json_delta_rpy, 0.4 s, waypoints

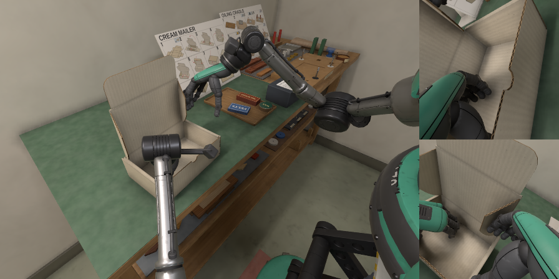R 542 -97 157, -9 34 -94, 97 24 0, 77, tips 15 0 124, 21 91 126, 4 94 125, -12 93 122, -28 94 108. L 548 52 17, 12 10 -99, -69 72 -2, 70, tips 13 -2 124, 20 -87 125, 4 -88 125, -12 -89 121, -28 -91 108. Base. Camera 213 290 477, 47 -60 -65, -79 -61 -1

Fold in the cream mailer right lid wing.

{"right": {"position": {"x": 32.5, "y": 29.9, "z": 0.0}, "rotation": {"roll": -0.3, "pitch": 0.1, "yaw": 0.9}, "grip": 0.82, "thumb": {"thumb_x": 0.2, "thumb_y": -0.1, "thumb_z": 0.0}, "index": {"index_x": 2.2, "index_y": 1.6, "index_z": 0.1}, "middle": {"middle_x": 0.0, "middle_y": 0.2, "middle_z": 0.0}, "ring": {"ring_x": 0.0, "ring_y": 0.2, "ring_z": 0.0}, "little": {"little_x": 0.1, "little_y": 1.5, "little_z": -0.4}}, "left": {"position": {"x": -0.5, "y": 4.5, "z": -19.7}, "rotation": {"roll": 0.4, "pitch": 1.0, "yaw": 0.0}, "grip": 0.70, "thumb": {"thumb_x": 2.2, "thumb_y": -4.2, "thumb_z": 0.0}, "index": {"index_x": 1.1, "index_y": -0.2, "index_z": 1.0}, "middle": {"middle_x": 0.0, "middle_y": -0.2, "middle_z": 0.0}, "ring": {"ring_x": -0.1, "ring_y": -1.1, "ring_z": 0.0}, "little": {"little_x": 0.0, "little_y": -0.5, "little_z": 0.0}}, "base": {"forward": 0.1, "left": 0.0, "turn_left": 0.0}}
